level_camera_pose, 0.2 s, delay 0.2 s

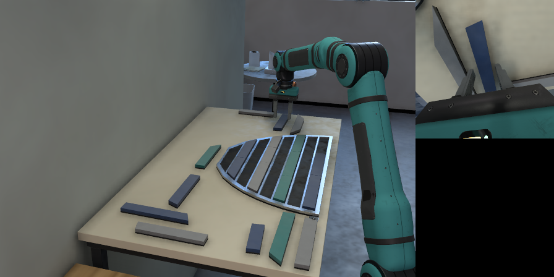R 302 613 1783, 0 100 0, -94 0 34, 46. Camera 1449, 0 37 93, 100 1 0
R576653696500600500406500534046

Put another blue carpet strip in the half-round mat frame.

R576655696500600500406501535046
